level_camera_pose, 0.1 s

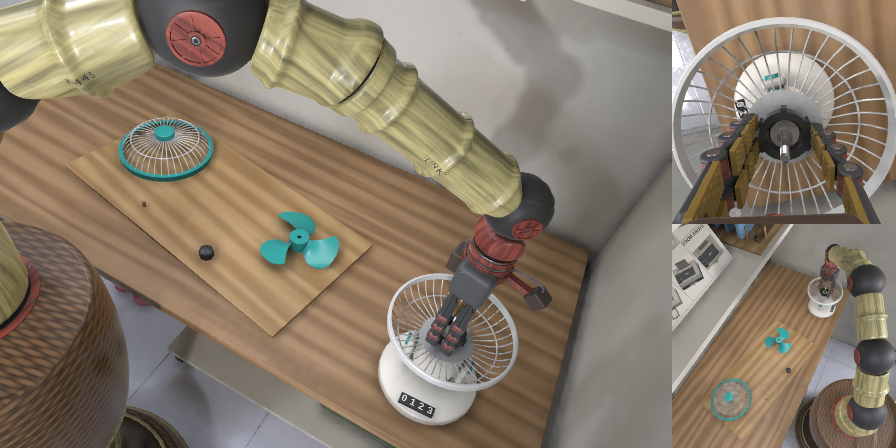R 272 696 456, -1 100 1, 63 0 78, 52. Camera 866, 9 72 69, 99 -12 0
R568674364499600501563500578052

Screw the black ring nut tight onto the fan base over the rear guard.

R568675364499600500563500578042
